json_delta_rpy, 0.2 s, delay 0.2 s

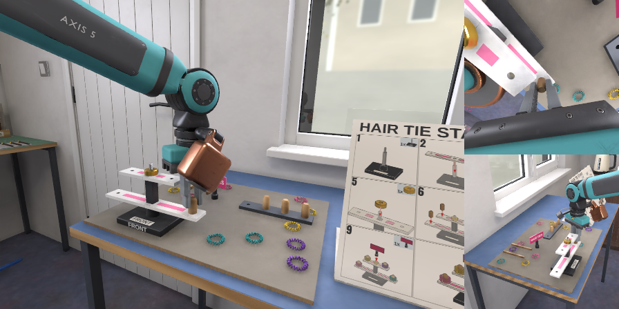R 538 -287 845, 0 0 -100, 85 -53 0, 18. Camera 124 -531 1059, 91 35 -23, 36 -93 3

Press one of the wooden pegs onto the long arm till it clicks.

{"arm": {"grip": 0.30}}
